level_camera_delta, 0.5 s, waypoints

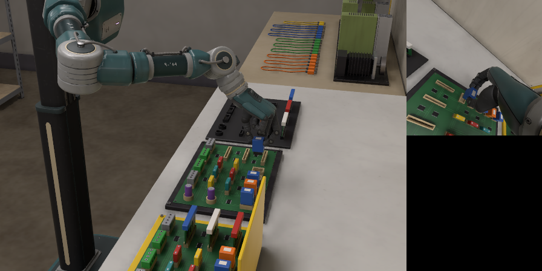R 140 590 1189, 1 100 0, 97 -1 -25, 22, tips 15 27 124, 23 64 125, 7 64 126, -10 43 56, -22 42 51. Base. Camera 697, 0 44 90, 100 0 0

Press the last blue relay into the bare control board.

R490533450500500501485t502525492i499488496m499487495r500500500l500500500 B500500500
